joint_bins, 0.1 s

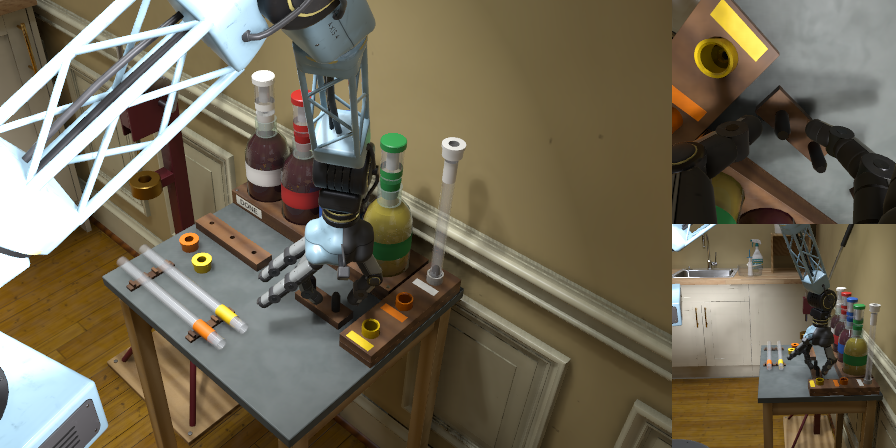R joints 30 52 21 108 -35 27 -104, 663 -134 59, -1 3 -100, -50 87 3, 42, tips 0 -34 176, 30 123 159, 0 32 178, -30 124 157. Torso joints 557. Camera -108 -548 935, 68 37 -63, 49 -87 1

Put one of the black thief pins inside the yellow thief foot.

128 128 128 128 128 128 128 63 128 131 128 128 128 128 128 126 128 128 128 128 128
